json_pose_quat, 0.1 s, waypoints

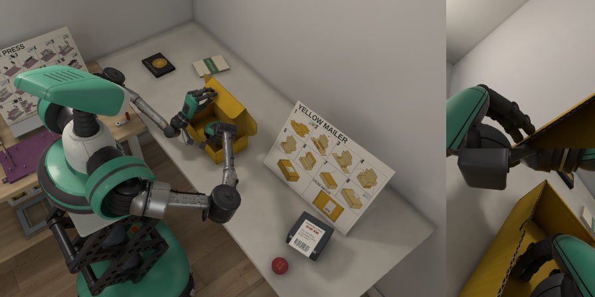R 505 -1 818, 16 2 -99, 0 100 2, 27, tips 16 27 124, 23 69 124, 6 70 125, -10 40 65, -22 39 58. L 554 73 1005, 100 -1 3, 3 0 -100, 5, tips 15 -37 124, 26 -57 126, 6 -57 127, -10 -43 56, -22 -42 51. Base. Camera -42 -839 2061, 35 50 -79, 81 -58 -1
{"right": {"position": [0.505, -0.001, 0.818], "rotation": [0.082, -0.001, 0.997, 0.009], "gripper": 0.027, "thumb": [0.016, 0.027, 0.124], "index": [0.023, 0.069, 0.124], "middle": [0.006, 0.070, 0.125], "ring": [-0.010, 0.040, 0.065], "little": [-0.022, 0.039, 0.058]}, "left": {"position": [0.554, 0.073, 1.005], "rotation": [0.504, -0.491, 0.496, -0.510], "gripper": 0.005, "thumb": [0.015, -0.037, 0.124], "index": [0.026, -0.057, 0.126], "middle": [0.006, -0.057, 0.127], "ring": [-0.010, -0.043, 0.056], "little": [-0.022, -0.042, 0.051]}, "base": [0.000, 0.000, 0.000]}

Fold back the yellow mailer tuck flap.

{"right": {"position": [0.506, -0.005, 0.803], "rotation": [0.079, -0.003, 0.997, 0.004], "gripper": 0.030, "thumb": [0.015, 0.024, 0.124], "index": [0.024, 0.069, 0.125], "ring": [-0.010, 0.040, 0.064], "little": [-0.021, 0.039, 0.058]}, "left": {"position": [0.551, 0.073, 0.988], "rotation": [0.489, -0.507, 0.511, -0.493], "gripper": 0.030, "thumb": [0.014, -0.023, 0.125], "index": [0.025, -0.071, 0.125], "middle": [0.006, -0.073, 0.125], "ring": [-0.010, -0.042, 0.059], "little": [-0.022, -0.041, 0.054]}, "base": [0.001, 0.000, 0.000]}
